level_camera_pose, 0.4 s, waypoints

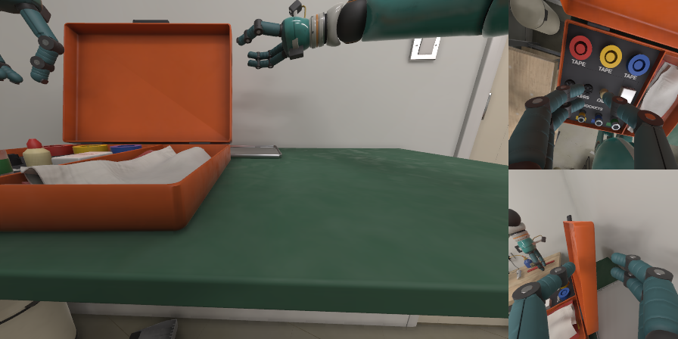R -14 -187 490, -94 10 32, 34 24 91, 50, tips 0 -34 145, 12 33 147, -12 33 147. L -374 -86 303, 0 100 -1, 98 1 21, 25, tips 0 22 145, 12 -20 147, -12 -20 147. Base. Head 12 14. Camera 982, 0 25 97, 100 0 0
R497453373406510532534524591050t500500500i500500500m500500500 L406479326500600499598501521025t500500500i500500500m500500500 B500500500 E500500

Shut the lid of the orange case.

R496453372406510532534523591050 L405479325500600499597501523025m500499500
